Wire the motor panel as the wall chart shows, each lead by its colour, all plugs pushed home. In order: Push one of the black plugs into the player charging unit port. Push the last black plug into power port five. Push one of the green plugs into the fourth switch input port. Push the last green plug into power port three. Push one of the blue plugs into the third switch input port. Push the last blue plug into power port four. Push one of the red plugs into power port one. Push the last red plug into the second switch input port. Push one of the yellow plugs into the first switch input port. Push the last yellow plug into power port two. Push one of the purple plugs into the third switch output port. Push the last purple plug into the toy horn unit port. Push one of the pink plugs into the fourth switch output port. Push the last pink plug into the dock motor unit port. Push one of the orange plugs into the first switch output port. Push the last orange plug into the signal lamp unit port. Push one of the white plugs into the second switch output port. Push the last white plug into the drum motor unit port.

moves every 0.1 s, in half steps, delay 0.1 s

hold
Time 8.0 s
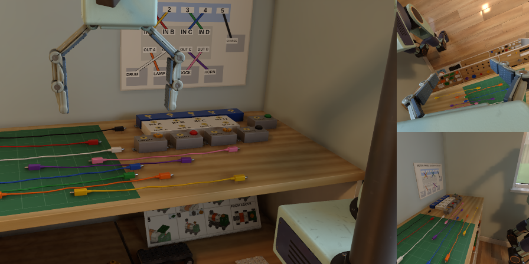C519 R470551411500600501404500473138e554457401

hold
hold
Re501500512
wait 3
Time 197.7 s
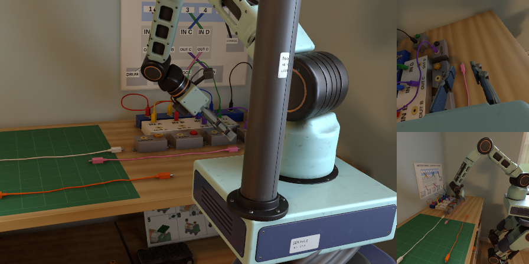C519 R521609559568569525535500406046e494491491

R502504501500500500481
R503508503
R510520509500502500500
R515532513500504500500
R517542513500504500500
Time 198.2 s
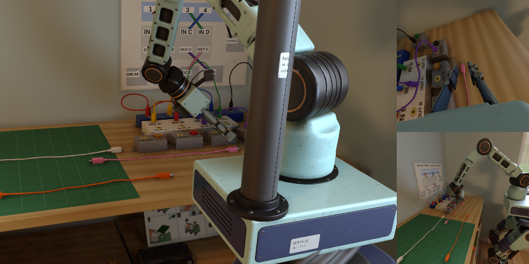C519 R523612560568569525534500406027e493495494

R513542512500504500500
R509534507
R505524504502500501500
R504514501
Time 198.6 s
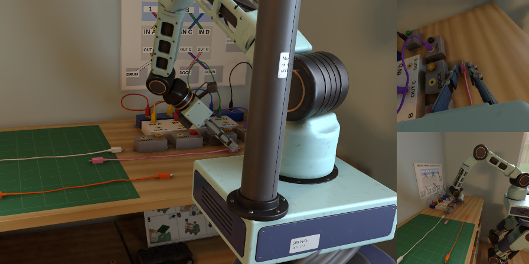C519 R525621562569568523532500405027e492501497

hold
R502508501500500500490
R502508501500500500490
R502508501499498502490
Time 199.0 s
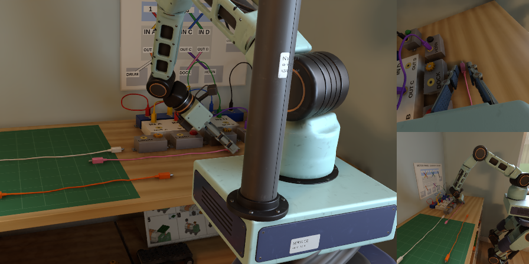C519 R526621562570568523532500405022e491501497

R499508502499498502482
hold
hold
hold
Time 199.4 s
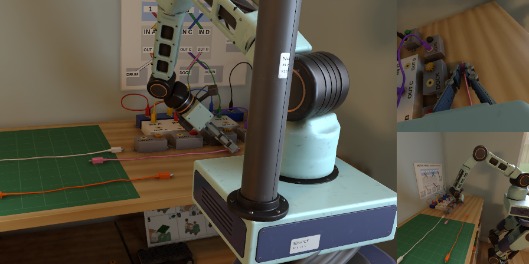C519 R526621562570568524532500405012e491501497

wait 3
R498506501
R498504501
R498496501
R500484500499500502500
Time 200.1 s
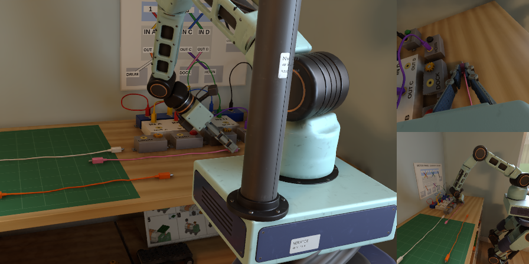C519 R526621562569568524532500405012e492501497

R505466497499502502500
R510452494499506504500
R519442493497510510500
R528436487494514515500
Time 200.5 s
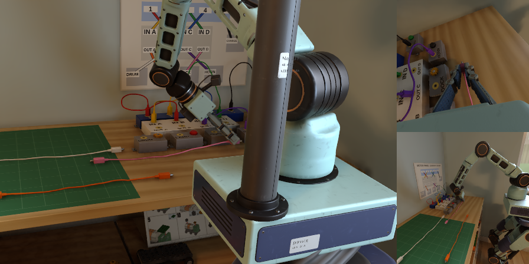C519 R528611561567571521529501404012e498492495

R536436483492518521500
R543436481493520525500
R547440480494522528500
R550440479494524528500
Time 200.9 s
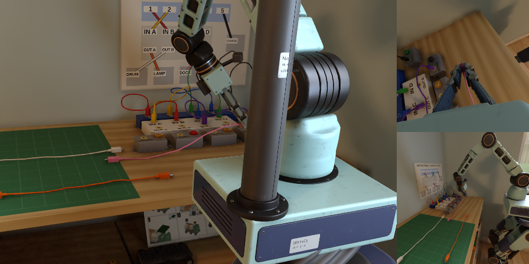C519 R537597557555583508514500401012e515477490

R548442478496524528500
R550444479498524529500
R554448478498524529500
R556456476500526529500
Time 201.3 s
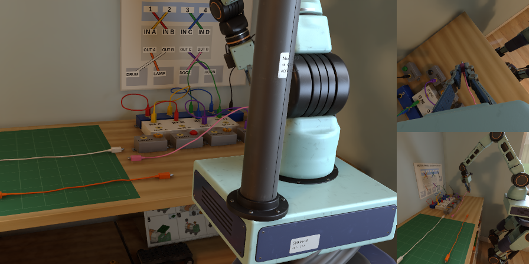C519 R548584552536593499496500400012e531467482

R559470475502526530500
R563480474502524530500
R562490480505522528500
R554498486507524527500
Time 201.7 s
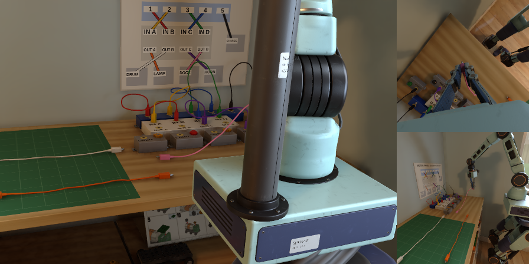C519 R562580547514599497478500402012e543463475

R538504498507524527500
R517506515509522527500
R492510535511524528500
R472512548511524526500
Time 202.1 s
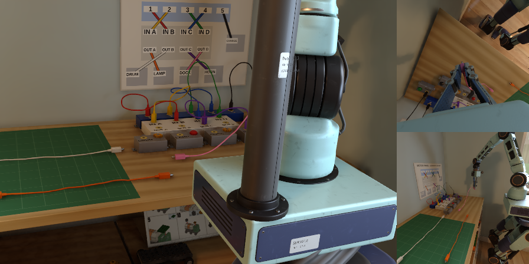C519 R566581550492600503460499408012e550464476

R459514559514524525500
R453514564516524525500
R452514568518524526500
R450514567518524526500
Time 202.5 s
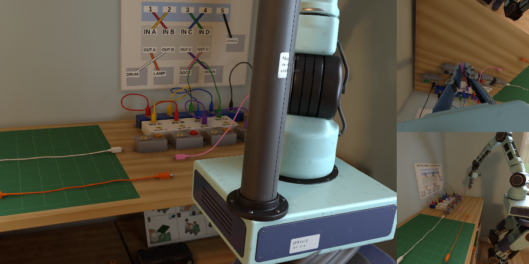C519 R556584563475596516444500417012e553467482

R450514567518524524500
R450514567521524522500
R452514568523524521500
R453516564521522520500e519518520
